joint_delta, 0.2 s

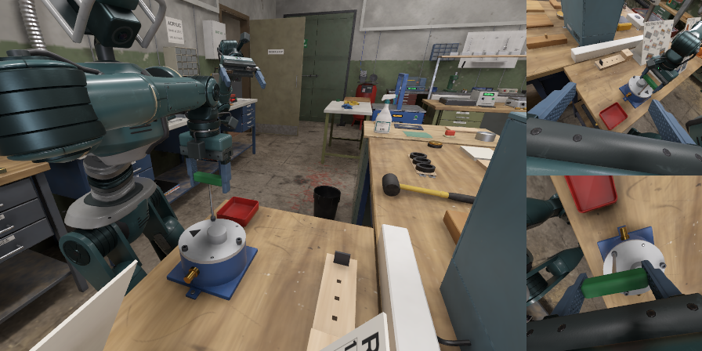R joints 102 42 -94 129 -80 88 11, 326 -124 187, 0 0 -100, 97 -25 0, 79. L joints 41 67 5 134 -69 76 7, 348 192 394, 45 -74 -50, -83 -56 8, 110. Torso joints 439. Base. Camera 534 -627 443, -14 90 -40, 99 16 0

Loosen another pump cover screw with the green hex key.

R494500505501496504227490 L503500497499500500500500 B500500500
